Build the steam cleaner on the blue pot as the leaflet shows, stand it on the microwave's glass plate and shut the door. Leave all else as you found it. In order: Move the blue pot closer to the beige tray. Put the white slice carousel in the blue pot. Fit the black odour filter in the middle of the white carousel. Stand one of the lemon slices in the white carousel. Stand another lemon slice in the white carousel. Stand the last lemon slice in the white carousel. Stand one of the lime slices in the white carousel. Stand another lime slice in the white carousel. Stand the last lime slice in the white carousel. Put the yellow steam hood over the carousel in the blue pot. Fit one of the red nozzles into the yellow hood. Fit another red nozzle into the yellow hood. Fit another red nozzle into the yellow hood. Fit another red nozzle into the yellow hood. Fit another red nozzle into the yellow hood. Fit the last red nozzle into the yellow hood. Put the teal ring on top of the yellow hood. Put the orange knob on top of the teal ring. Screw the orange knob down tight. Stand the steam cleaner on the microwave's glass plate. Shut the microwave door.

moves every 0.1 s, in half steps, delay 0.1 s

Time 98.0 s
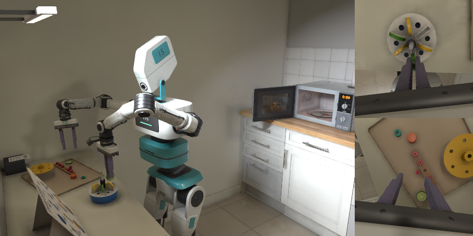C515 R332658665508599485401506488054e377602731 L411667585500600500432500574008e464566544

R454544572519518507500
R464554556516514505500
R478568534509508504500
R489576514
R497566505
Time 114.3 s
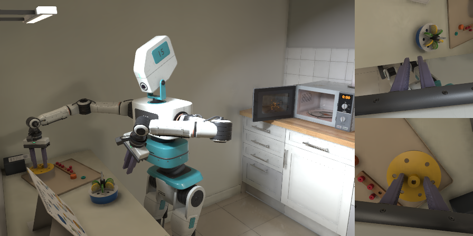C515 R298675636500600500400500504049e356597684 L441638545466586537441449563020e539586518

R500500500500500500495
hold
hold
hold
R500500500500500500495
hold
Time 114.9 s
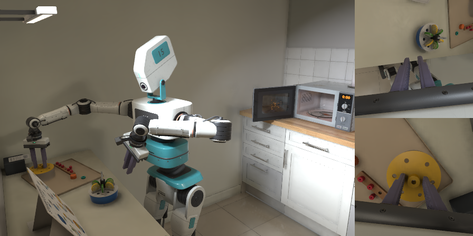C515 R298675636500600500400500504044e356597684 L441638545466587537441450563020e539586518

R500500500500500500495
hold
R500500500500500500495
hold
R500500500500500500495
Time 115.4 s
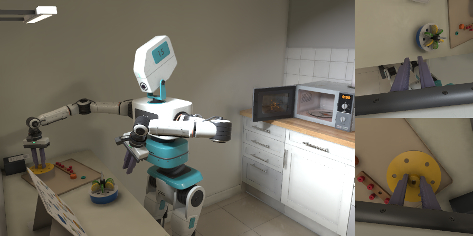C515 R298675636500600500400500504029e356597684 L441638545466587537441450563020e539586518

hold
R500498500
R500484500
R504466498
R525452487500494500500
